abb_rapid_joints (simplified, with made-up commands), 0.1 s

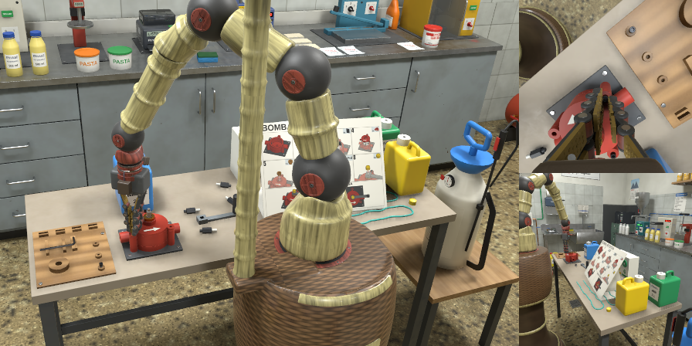R joints -46 16 40 94 0 29 -101, 390 372 83, 0 0 -100, 55 84 0, 7. Torso joints 295. Base. Camera -930 528 1012, 81 -32 -50, -33 -94 6
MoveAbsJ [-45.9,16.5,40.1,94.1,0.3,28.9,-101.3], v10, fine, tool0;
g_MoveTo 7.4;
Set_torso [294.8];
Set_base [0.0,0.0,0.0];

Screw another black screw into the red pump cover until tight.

MoveAbsJ [-46.0,16.2,40.3,94.5,0.2,28.6,-71.2], v30, fine, tool0;
g_MoveTo 0.0;
Set_base [-0.1,0.0,0.0];
